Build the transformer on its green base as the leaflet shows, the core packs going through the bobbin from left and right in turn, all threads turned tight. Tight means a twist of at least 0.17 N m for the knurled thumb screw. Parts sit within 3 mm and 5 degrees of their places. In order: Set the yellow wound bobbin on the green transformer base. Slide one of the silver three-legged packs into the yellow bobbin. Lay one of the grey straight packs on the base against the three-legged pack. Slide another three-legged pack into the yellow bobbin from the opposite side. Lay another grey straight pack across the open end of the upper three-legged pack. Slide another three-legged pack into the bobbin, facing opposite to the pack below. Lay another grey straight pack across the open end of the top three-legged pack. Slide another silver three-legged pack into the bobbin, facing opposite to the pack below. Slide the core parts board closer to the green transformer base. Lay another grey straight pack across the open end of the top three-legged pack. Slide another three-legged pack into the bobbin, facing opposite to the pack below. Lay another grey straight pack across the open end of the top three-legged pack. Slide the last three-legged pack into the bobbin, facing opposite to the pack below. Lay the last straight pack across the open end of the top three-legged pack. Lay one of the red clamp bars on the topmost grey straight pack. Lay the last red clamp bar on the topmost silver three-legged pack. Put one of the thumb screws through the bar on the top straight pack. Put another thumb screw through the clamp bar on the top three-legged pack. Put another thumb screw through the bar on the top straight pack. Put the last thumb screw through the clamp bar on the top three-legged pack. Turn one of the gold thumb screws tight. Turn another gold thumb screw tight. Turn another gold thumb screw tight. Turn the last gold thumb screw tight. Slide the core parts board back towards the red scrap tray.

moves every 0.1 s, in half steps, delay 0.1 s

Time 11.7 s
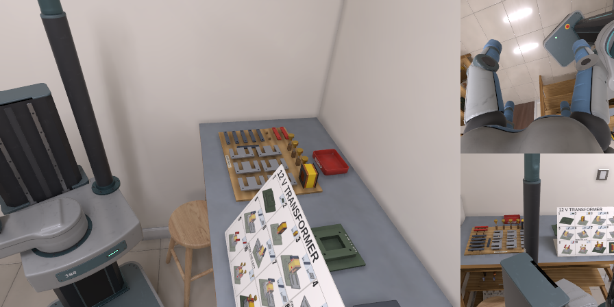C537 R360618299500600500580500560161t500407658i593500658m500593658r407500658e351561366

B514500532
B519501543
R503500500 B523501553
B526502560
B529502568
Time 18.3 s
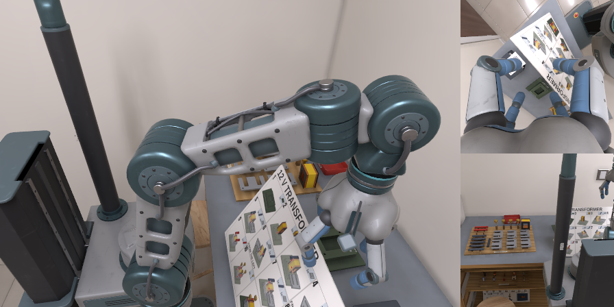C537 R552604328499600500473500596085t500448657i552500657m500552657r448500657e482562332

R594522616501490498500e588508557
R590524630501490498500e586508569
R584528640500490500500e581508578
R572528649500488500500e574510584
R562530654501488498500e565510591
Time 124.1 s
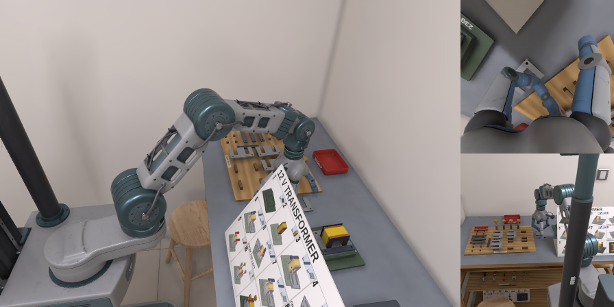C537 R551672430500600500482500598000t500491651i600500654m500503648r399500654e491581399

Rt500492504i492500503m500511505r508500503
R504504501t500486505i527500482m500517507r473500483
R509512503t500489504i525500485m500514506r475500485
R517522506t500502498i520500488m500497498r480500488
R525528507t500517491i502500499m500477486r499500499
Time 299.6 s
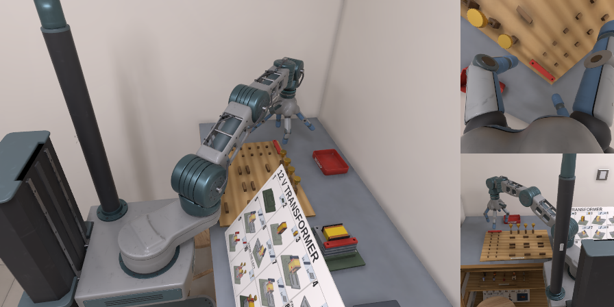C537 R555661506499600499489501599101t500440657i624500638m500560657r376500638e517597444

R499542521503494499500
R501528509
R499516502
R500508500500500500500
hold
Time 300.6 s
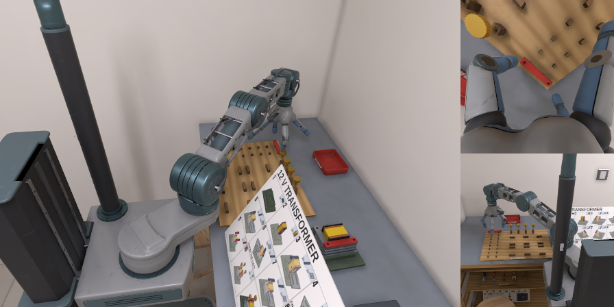C537 R555671510499600500485500599101t500440657i624500638m500560657r376500638e517604449

R501542498
R500530500
R498518499
R500506500501500498500
hold
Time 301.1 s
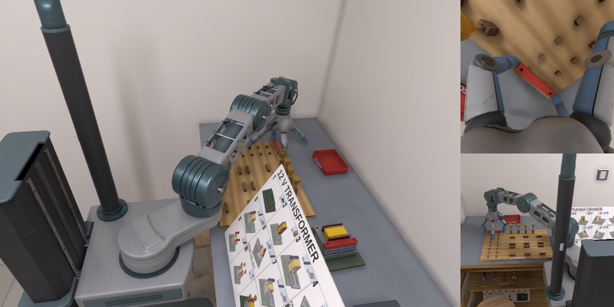C537 R555680510500600500484500599101t500440657i624500638m500560657r376500638e518607448

R500500500
hold
hold
Rt500505500m500495500
hold
Rt500505500m500495500
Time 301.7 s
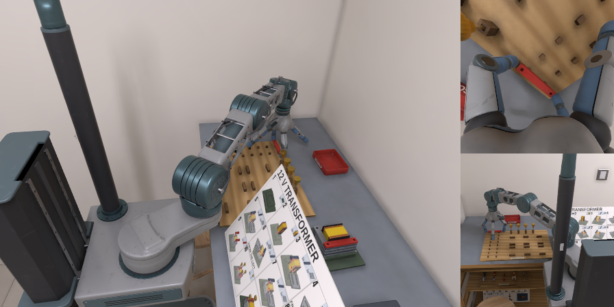C537 R555680510500600500484500599100t500441657i624500638m500560657r376500638e518607448

Rt500501500m500499500
Rt500503500i499500501m500495500r501500501
Ri496500503m500494500r504500503
Rt500504500i495500505r505500505
Ri494500505m500494499r506500505
Ri493500505r507500505
Ri495500504r505500504
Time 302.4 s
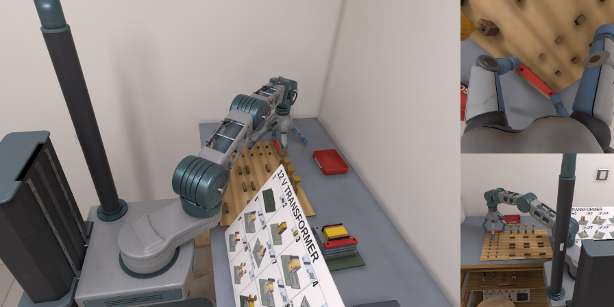C537 R555680510500600500484500599093t500445658i619500643m500556658r381500643e518607448

R500496500i495500504r505500504
R500492500i495500504r505500504
R500478500i496500503r503500502
R501460498i499500501r501500500
R498438489
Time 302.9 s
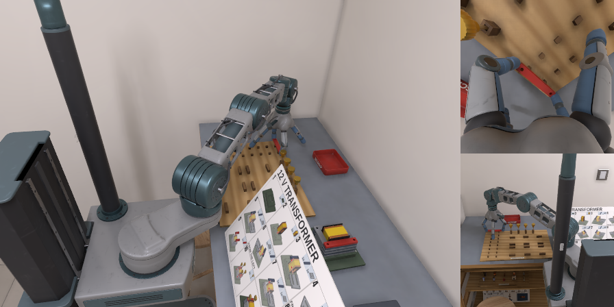C537 R555677510500600500484500599093t500445658i612500648m500556657r389500648e517606448

R492416474i501500499r501500501
R488404451i503500498
R484404424499502502500
R483414405499510502500t500504499i501500499r500500499
R483424392499520502500i501500499r498500498
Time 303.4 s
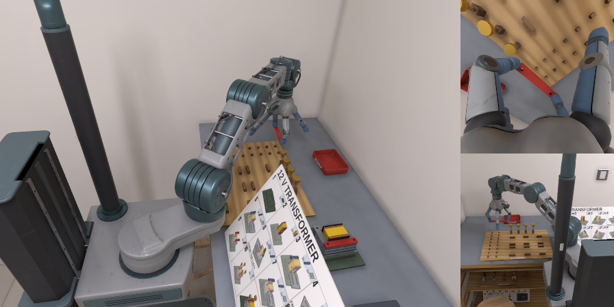C537 R552655498500600501485499599093t500445658i615500646m500556657r389500649e516591438

R485434387497530501500
R490444384497538501500i498500501r501500501
R496452386499544502500
R500456386499550502500i496500502
R506462386497554501500e484470407
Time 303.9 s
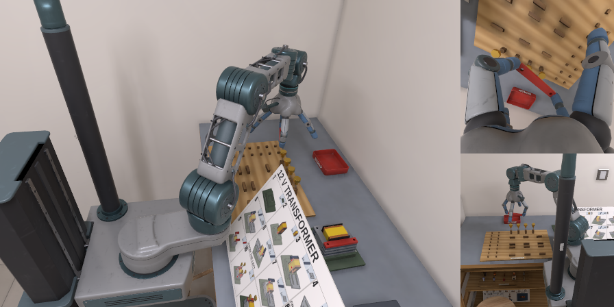C537 R550639468501600501517499598092t500445657i613500647m500556657r389500649e510571410

R510466387497556501500
R516468389499558502500
R522472391499560502500
R527476393497562501500
R534478393497562501500
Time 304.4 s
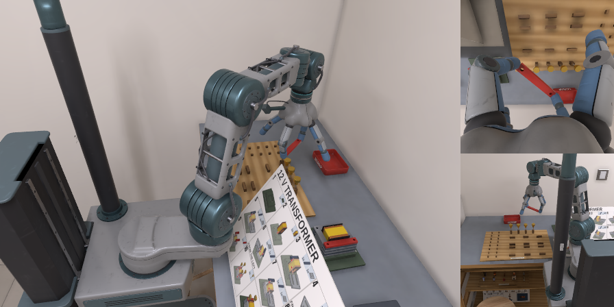C537 R555630436500600500569500572092t500445657i610500648m500556657r390500649e504564384

R539482395500560500500
R546486395500560500500
R555490399497554501500
R563496406497548501500
R565504417500534500500
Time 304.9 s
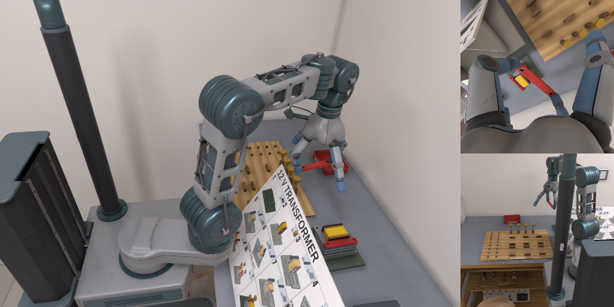C537 R566627412500600500595500532092t500445657i610500648m500556657r390500649e504563375

R561512430500518500500
R550524450
R533540473499502497500
R517562489
R503586497
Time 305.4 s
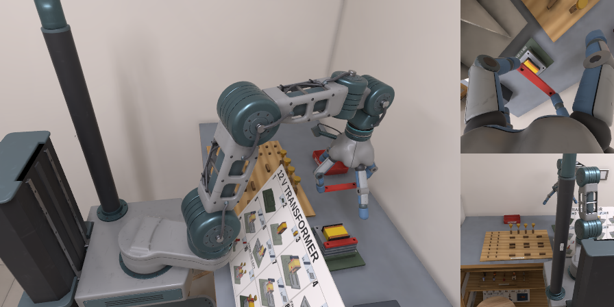C537 R579634398500600500598500520092t500445657i610500648m500556657r390500649e511565371

R500600500
R500600500
R497586501
R497566501
R500546500
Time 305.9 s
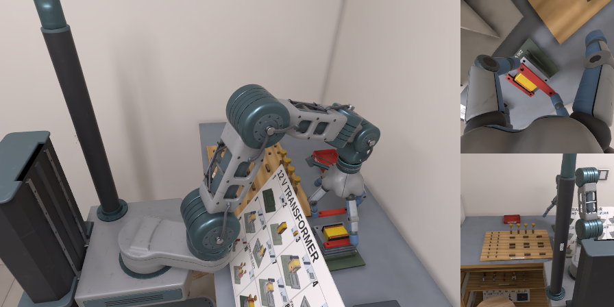C537 R579658398500600499598500520092t500445657i610500648m500556657r390500649e516567373

R500528500
R500514500
R500506500
R500504500
hold
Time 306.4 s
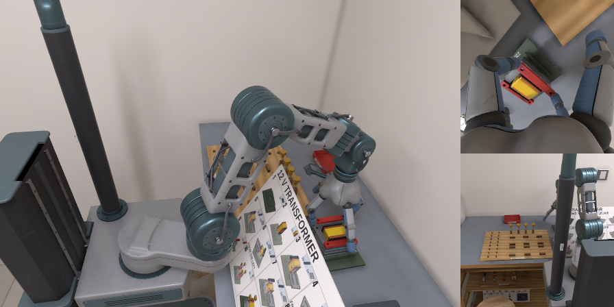C537 R579664397500600499598500520092t500445657i610500648m500556657r390500649e518568373

hold
hold
R499506497502500501500
R498512495504500501500
R501516492504500501500
R501516492
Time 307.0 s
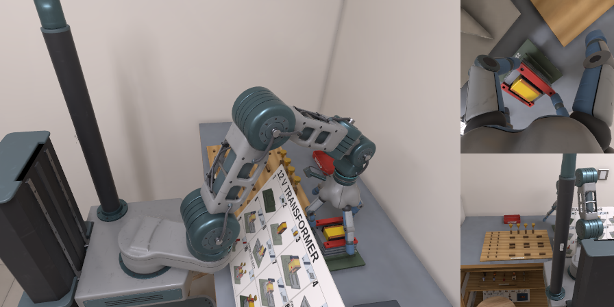C537 R579666397500600501598500520092t500445657i610500648m500556657r390500649e518568373

R499514496
R501508498
hold
R501500498
hold
hold
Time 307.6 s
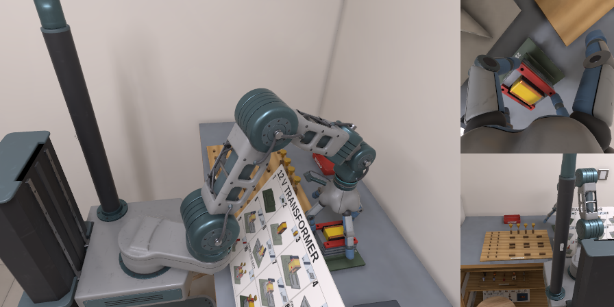C537 R579668396500600502598500520092t500445657i610500648m500556657r390500649e520568372

hold
Rt500502500m500497500
Rt500501500m500501500
Rt500498500m500502500
Rt500495500m500504500
Rt500490500i504500498m500508500r496500497
Ri508500495r491500493
Rt500495500i510500493m500505500r489500492
Ri509500493m500501500r491500492
Rr494500495
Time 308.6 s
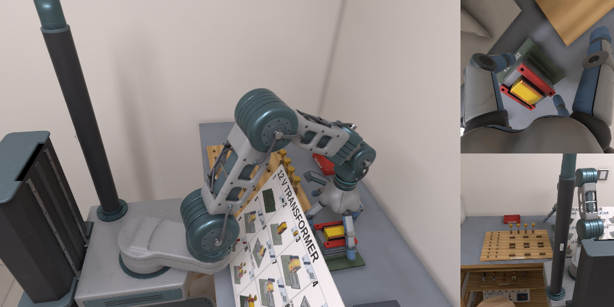C537 R579668396500600502598500520111t500435657i617500644m500565657r383500644e520568372

Ri504500496r496500497
hold
hold
R500494500i501500499r499500499
R500484500
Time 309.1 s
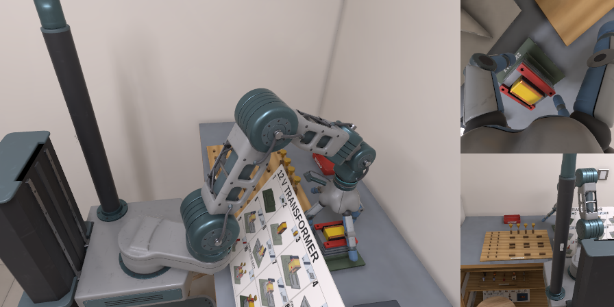C537 R579668396500600502598500520111t500435657i623500638m500565657r377500639e520568372

R500470500
R500456500e486494486
R500454500
R500464500
R499478502
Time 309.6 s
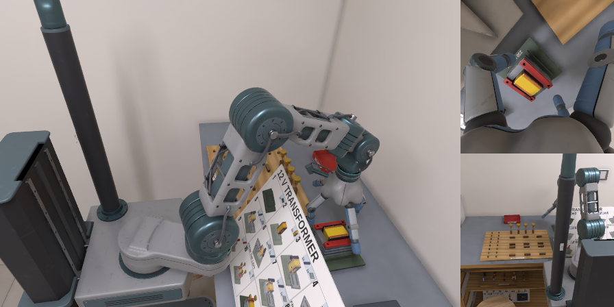C537 R579660396500600502598500520111t500435657i624500638m500565657r376500638e517567370

hold
hold
hold
hold
Rt500498501i499500502m500502501r501500501
Rt500491502i492500507m500509502r508500507
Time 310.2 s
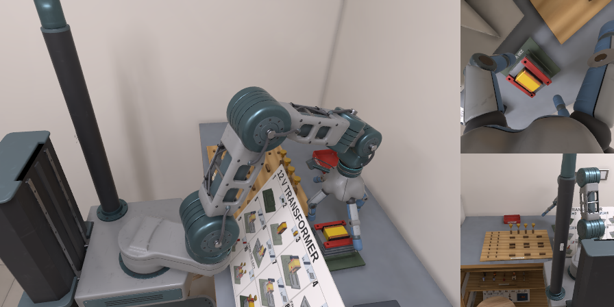C537 R579657396500600502598500520111t500435657i624500638m500565657r376500638e516567370

Rt500482502i481500514m500519502r519500514
Rt500480501i473500517m500524500r526500517
Rt500482499i476500514m500521499r524500514
Rt500488498m500512498
hold
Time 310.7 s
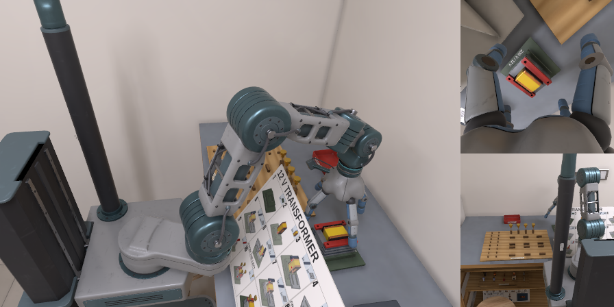C537 R579657396500600502598500520156t500413659i601500654m500588659r399500654e516567370

Rr503500501
hold
R500498500t500512500i487500500m500489500r512500500
R500496500
R500494500t500511499m500489499r511500499
R500492500t500510499i490500499m500490499r510500499
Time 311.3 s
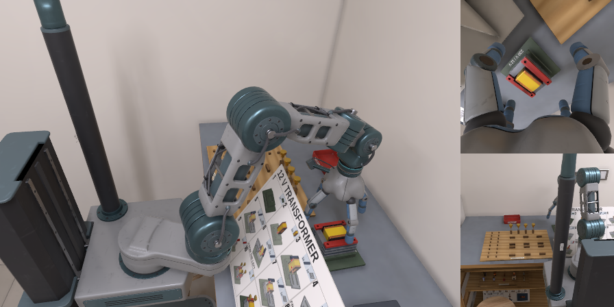C537 R579657396500600502598500520147t500418658i583500658m500584658r416500658e516567370

R500486500t500511500i489500500m500489500r510500500
R500480500t500512500i489500500m500488500r511500500
R501474498t500512500i488500500m500488500r512500500
R501468498t500512500i489500500m500489500r511500500
R500466500t500512500i489500500m500488500r511500500
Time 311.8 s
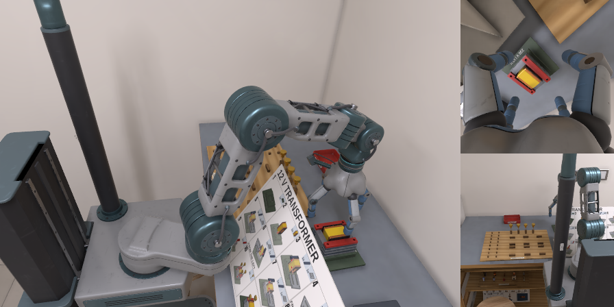C537 R579653396500600502598500520119t500432657i570500658m500570658r429500658e515566370

R499464502t500512500i488500500m500488500r511500500
R499466504500502500500t500512500i488500500m500488500r511500500
R497470509500504500500t500512500i488500500m500488500r511500500
R493476519500508500500t500512500i488500500m500488500r512500500
R490480528500514500500t500512500i488500500m500488500r512500500
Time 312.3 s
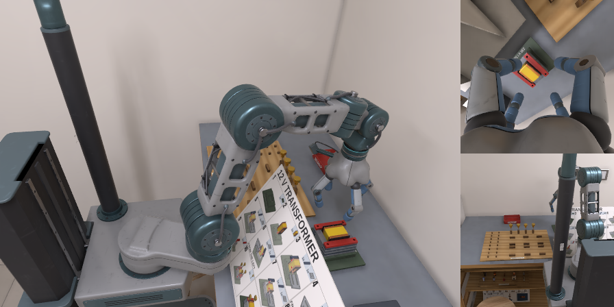C537 R578644397500600502598500519084t500451658i554500658m500553658r445500658e512565370

R487484536500518500500t500512500i488500500m500488500r512500500
R485488543499522502500t500512500i487500500m500487500r513500500
R483494549499526502500t500505500i487500500m500487500r513500500
R481498553500526500500t500505500i494500500m500494500r512500500
R481500553500526500500i494500500m500494500r506500500
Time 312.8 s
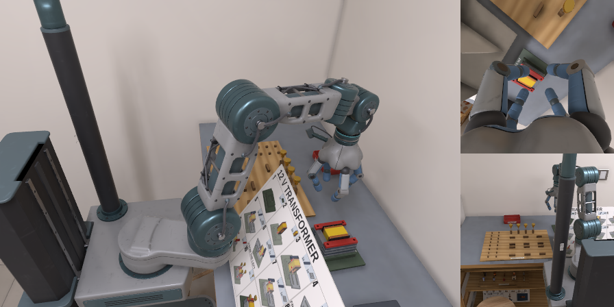C537 R575640407500600501600500501048t500468658i536500658m500535658r463500658e511565374

R481502555500528500500t500503499i495500498m500495498r504500498
R483508555500528500500t500510496i484500494m500485494r513500494
R481510555500526500500t500501500i498500500m500499500r501500500
R481512553500526500500t500498501r499500501
R482516551500526500500
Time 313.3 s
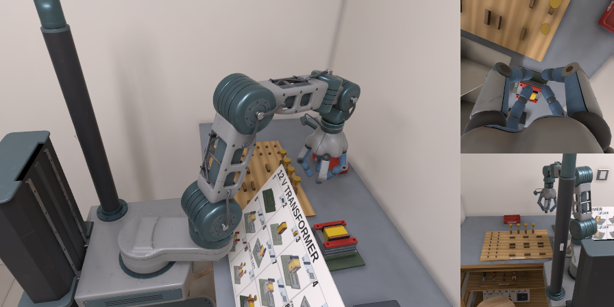C537 R570641421500600501597500476029t500475655i523500655m500523655r475500655e510565382

R482520551500526500500
R483522549500526500500
R485526543500522500500
R487528538500520500500
R489528532500516500500
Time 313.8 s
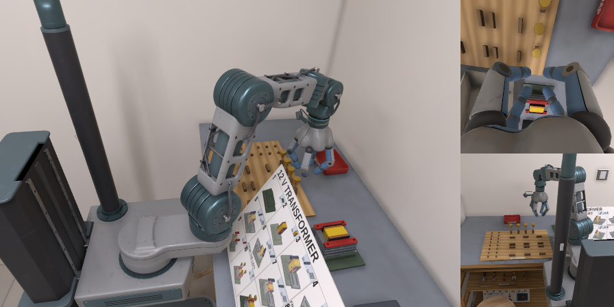C537 R565647434500600500589500454040t500470657i529500657m500529657r471500657e510565390

R490528528500514500500
R492528523500510500500
R495528515502508501500
R496524511502506501500
R497520508
